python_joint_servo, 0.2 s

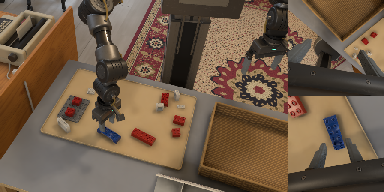R joints 94 30 -125 64 -62 17 -107, 623 -371 72, 0 -1 -100, 81 -59 0, 44. L joints 138 11 -139 102 -44 39 -166, 528 162 333, 0 0 -100, 31 -95 0, 110. Torso joints 756. Camera 1373 -275 1087, -67 3 -74, -3 100 7
right.servo_j([1.639, 0.524, -2.175, 1.119, -1.077, 0.291, -1.859])
right.gripper.move(0.044)
left.servo_j([2.412, 0.188, -2.432, 1.775, -0.770, 0.685, -2.898])
left.gripper.move(0.110)
torso.move(0.756)

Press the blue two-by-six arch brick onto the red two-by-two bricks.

right.servo_j([1.612, 0.501, -2.188, 1.095, -1.037, 0.288, -1.907])
left.servo_j([2.413, 0.188, -2.430, 1.777, -0.770, 0.683, -2.895])
